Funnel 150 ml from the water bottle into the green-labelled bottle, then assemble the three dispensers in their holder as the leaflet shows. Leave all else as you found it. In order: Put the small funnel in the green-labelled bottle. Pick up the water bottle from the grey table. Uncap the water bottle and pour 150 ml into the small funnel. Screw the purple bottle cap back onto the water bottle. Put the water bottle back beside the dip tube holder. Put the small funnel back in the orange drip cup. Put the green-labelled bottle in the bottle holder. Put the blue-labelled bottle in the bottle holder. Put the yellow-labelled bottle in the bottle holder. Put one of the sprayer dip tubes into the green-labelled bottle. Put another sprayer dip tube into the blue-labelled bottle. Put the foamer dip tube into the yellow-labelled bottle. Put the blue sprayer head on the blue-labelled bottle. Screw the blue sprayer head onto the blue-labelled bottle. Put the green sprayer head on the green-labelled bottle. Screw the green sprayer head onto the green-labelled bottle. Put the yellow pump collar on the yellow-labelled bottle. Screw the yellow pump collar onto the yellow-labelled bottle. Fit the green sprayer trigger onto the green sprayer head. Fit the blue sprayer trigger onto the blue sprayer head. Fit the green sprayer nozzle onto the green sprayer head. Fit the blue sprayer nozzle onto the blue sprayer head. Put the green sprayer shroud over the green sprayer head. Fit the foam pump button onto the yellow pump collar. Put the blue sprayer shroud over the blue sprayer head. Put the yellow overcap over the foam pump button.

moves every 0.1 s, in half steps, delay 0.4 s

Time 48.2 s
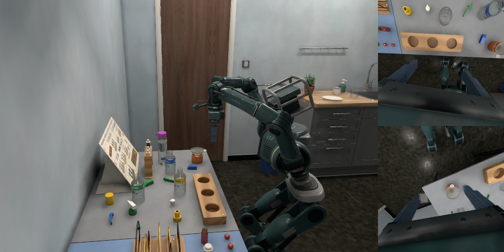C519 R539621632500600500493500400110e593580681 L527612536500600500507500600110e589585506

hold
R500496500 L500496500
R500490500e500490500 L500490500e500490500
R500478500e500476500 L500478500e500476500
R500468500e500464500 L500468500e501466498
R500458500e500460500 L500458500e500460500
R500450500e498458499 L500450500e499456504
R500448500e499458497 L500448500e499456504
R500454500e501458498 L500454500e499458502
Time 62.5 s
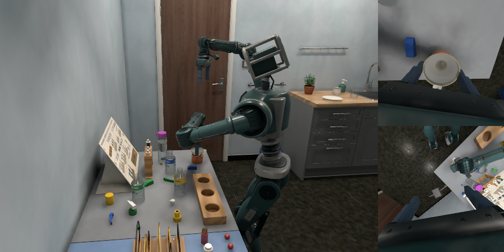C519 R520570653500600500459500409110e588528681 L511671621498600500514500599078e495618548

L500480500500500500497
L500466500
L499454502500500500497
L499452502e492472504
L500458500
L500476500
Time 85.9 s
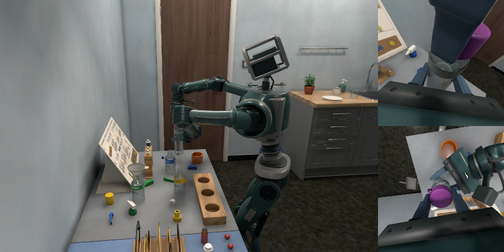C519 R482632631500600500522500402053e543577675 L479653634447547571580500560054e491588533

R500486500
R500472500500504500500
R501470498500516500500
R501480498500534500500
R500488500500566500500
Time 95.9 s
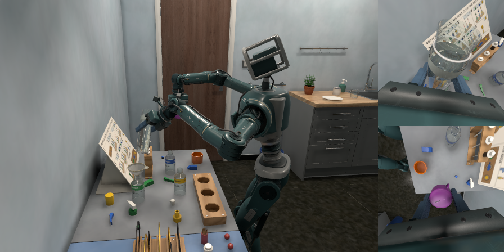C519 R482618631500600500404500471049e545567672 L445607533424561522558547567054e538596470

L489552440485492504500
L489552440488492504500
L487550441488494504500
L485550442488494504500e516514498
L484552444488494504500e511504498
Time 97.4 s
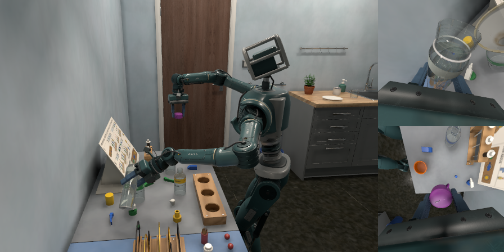C519 R482618631500600500404500471049e545567672 L435647488417555490541572556054e549601467

L496488502477500502500
L499490504480500501500
L501490506482500502500
L501490506484500502500
L502488508484500502500
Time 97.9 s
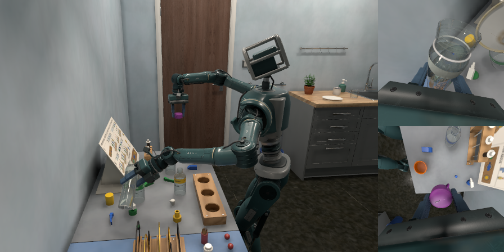C519 R482618631500600500404500471049e545567672 L434646488417554486541576551054e548601467

L500482507484500502500
L500482507487500501500
L502484508490500501500
L502488508490500501500
L500492507490500501500
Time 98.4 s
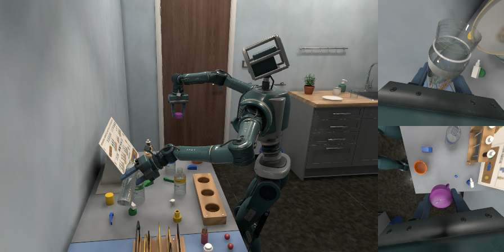C519 R482618631500600500404500471049e545567672 L434643489417550477540583538054e545600468

L500496507492500502500
L501498506494500501500
L502496501493500500500
L501492498490500501500
L500492500490500501500
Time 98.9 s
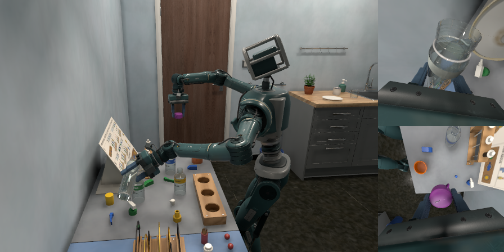C519 R482618631500600500404500471049e545567672 L434640491416547472539587529054e543599468

L500494500493500500500
L500496500494500501500
hold
L502498501497500501500
L501496498496500499500
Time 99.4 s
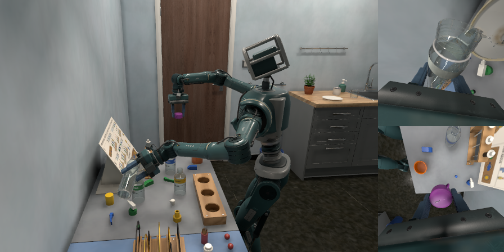C519 R482618631500600500404500471049e545567672 L434639492416545469539589523054e542598469

hold
L500496500497500501500
hold
L502496501497500501500
L502496501497500501500
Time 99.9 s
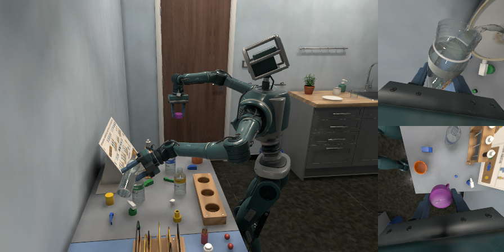C519 R482618631500600500404500471049e545567672 L434639491416544467539590520054e542598469

L500498500497500501500
L500498500497500501500
L501498498497500501500
L502496501497500501500
L500496500497500501500
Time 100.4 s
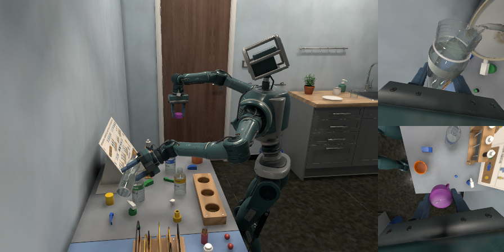C519 R482618631500600500404500471049e545567672 L434638491416543467539590518054e541598469

L500496500
L500498500497500501500
hold
L502496501497500501500
hold
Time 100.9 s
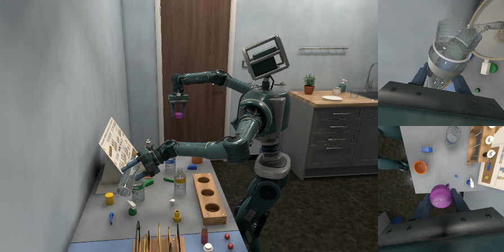C519 R483618631500600500404500471049e545567672 L434638491416542466538591517054e541598469

L500496500497500501500
L500498500
hold
L502498501498500499500
hold
